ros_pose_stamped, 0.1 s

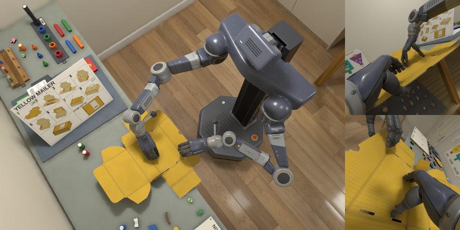R 617 -58 898, 2 3 -100, 8 100 3, 96, tips 15 -13 123, 21 104 125, 4 106 125, -12 107 121, -28 105 102. L 482 53 927, 49 -38 -78, -77 23 -60, 51, tips 14 -11 124, 21 -76 126, 4 -76 125, -12 -77 122, -28 -79 110. Base. Camera 680 344 2372, -16 -30 -94, -80 59 -5
right_pose: {position: {x: 0.6171, y: -0.0580, z: 0.8977}, orientation: {x: 0.041, y: 0.999, z: 0.014, w: 0.008}}
right_gripper: {position: 0.0960}
right_thumb: {thumb_x: 0.0149, thumb_y: -0.0133, thumb_z: 0.1226}
right_index: {index_x: 0.0209, index_y: 0.1042, index_z: 0.1247}
right_middle: {middle_x: 0.0037, middle_y: 0.1056, middle_z: 0.1254}
right_ring: {ring_x: -0.0122, ring_y: 0.1069, ring_z: 0.1214}
right_little: {little_x: -0.0283, little_y: 0.1047, little_z: 0.1020}
left_pose: {position: {x: 0.4817, y: 0.0526, z: 0.9268}, orientation: {x: -0.534, y: 0.778, z: -0.315, w: 0.101}}
left_gripper: {position: 0.0508}
left_thumb: {thumb_x: 0.0140, thumb_y: -0.0106, thumb_z: 0.1241}
left_index: {index_x: 0.0210, index_y: -0.0764, index_z: 0.1255}
left_middle: {middle_x: 0.0040, middle_y: -0.0765, middle_z: 0.1252}
left_ring: {ring_x: -0.0122, ring_y: -0.0770, ring_z: 0.1217}
left_little: {little_x: -0.0279, little_y: -0.0787, little_z: 0.1096}
base: {forward: 0.0000, left: 0.0000, turn_left: 0.000}

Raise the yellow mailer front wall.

right_pose: {position: {x: 0.6164, y: -0.0595, z: 0.8854}, orientation: {x: 0.041, y: 0.999, z: 0.001, w: 0.001}}
right_thumb: {thumb_x: 0.0152, thumb_y: -0.0111, thumb_z: 0.1237}
right_index: {index_x: 0.0209, index_y: 0.1054, index_z: 0.1245}
right_middle: {middle_x: 0.0041, middle_y: 0.1057, middle_z: 0.1265}
right_ring: {ring_x: -0.0122, ring_y: 0.1064, ring_z: 0.1216}
right_little: {little_x: -0.0282, little_y: 0.1044, little_z: 0.1024}
left_pose: {position: {x: 0.4993, y: 0.0518, z: 0.9408}, orientation: {x: -0.571, y: 0.779, z: -0.250, w: 0.071}}
left_gripper: {position: 0.0358}
left_thumb: {thumb_x: 0.0150, thumb_y: -0.0206, thumb_z: 0.1241}
left_index: {index_x: 0.0210, index_y: -0.0766, index_z: 0.1255}
left_middle: {middle_x: 0.0040, middle_y: -0.0765, middle_z: 0.1251}
left_ring: {ring_x: -0.0122, ring_y: -0.0771, ring_z: 0.1217}
left_little: {little_x: -0.0279, little_y: -0.0789, little_z: 0.1096}
